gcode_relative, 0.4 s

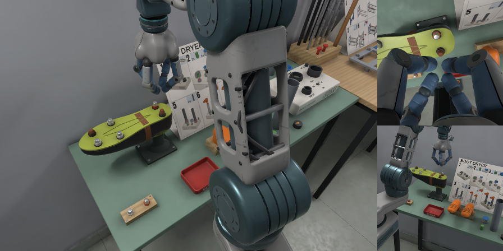R 611 -120 267, 0 0 -100, -85 -53 0, 17, tips 0 -19 155, 17 0 154, 0 16 154, -16 0 154. Base. Camera 123 151 677, 56 -43 -71, -59 -81 2

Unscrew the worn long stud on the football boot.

G91 G1 X-4.2 Y0.3 Z-56.7 A0.0 B0.2 C-7.0 S0.0
M100 (thumb) 0.0 3.7 -1.0
M100 (index) -5.3 0.0 -1.6
M100 (middle) 0.0 -4.2 -2.0
M100 (ring) 5.3 0.0 -1.6
